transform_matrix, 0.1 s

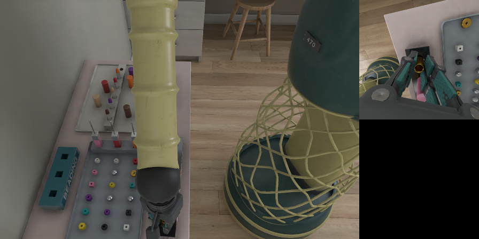R 674 208 74, -1 0 -100, 65 -76 0, 19. Camera 716 446 796, -20 -57 -79, -94 34 0
matrix: 0.759 0.651 -0.006 0.674 0.651 -0.759 -0.002 0.208 -0.006 -0.002 -1.000 0.074; gripper: 0.019

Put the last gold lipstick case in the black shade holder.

matrix: 0.759 0.651 -0.006 0.674 0.651 -0.759 -0.002 0.208 -0.006 -0.002 -1.000 0.066; gripper: 0.000
